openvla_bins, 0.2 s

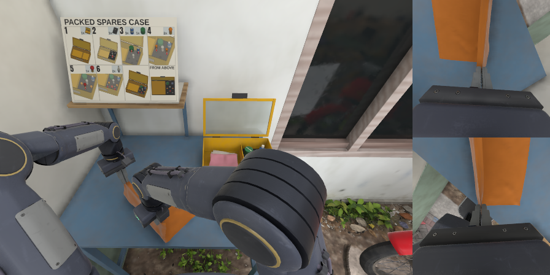R -158 269 571, -11 74 66, 68 -43 59, 2. L -323 166 687, 1 82 57, -68 43 -60, 2. Base. Head 0 41. Camera 696, 0 -75 -66

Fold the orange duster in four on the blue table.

132 126 131 125 126 130 5 132 126 131 124 126 131 7 128 128 128 128 128
